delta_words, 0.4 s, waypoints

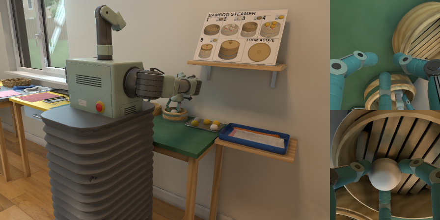R 76 440 1483, -11 97 22, -56 12 -82, 43, tips 0 -30 146, 25 14 147, -25 14 147. L -131 375 1450, 15 96 23, -40 -16 90, 25, tips 0 20 147, 18 -10 146, -18 -10 146. Base. Camera 484, 1 28 96, 100 -3 0

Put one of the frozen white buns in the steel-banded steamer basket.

R left 1 down 4 close 15t500504499i494498498m505497498 L right 0 tipaway 0 open 1t500501499i500500500m500500500 B500500500
